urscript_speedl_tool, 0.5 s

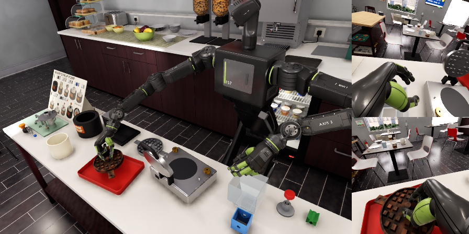R -390 743 823, 27 75 -61, -91 -1 -41, 4, tips 18 32 123, 16 58 124, 7 45 63, -10 43 56, -22 42 51. L 164 625 614, -66 68 33, 44 -1 90, 35, tips 15 -22 124, 24 -71 126, 6 -72 126, -10 -40 66, -22 -39 60. Base. Camera 1626, -4 54 84, 100 8 0

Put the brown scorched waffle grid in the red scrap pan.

speedl(in_tool([-0.052, 0.012, 0.069, 0.01, -0.02, -0.02]), a=5) # right
rq_move(255) # right
set_thumb([-0.003, 0.000, 0.000]) # right
set_index([0.000, 0.000, 0.000]) # right
set_middle([0.000, 0.000, 0.000]) # right
set_ring([0.000, 0.000, 0.000]) # right
set_little([0.000, 0.000, 0.000]) # right
speedl(in_tool([0.000, -0.001, 0.000, 0.00, 0.00, 0.00]), a=5) # left
rq_move(163) # left
set_thumb([0.000, 0.000, 0.000]) # left
set_index([0.000, 0.000, 0.000]) # left
set_middle([0.000, 0.000, 0.000]) # left
set_ring([0.000, 0.000, 0.000]) # left
set_little([0.000, 0.000, 0.000]) # left
set_base([0.000, 0.000, 0.000])
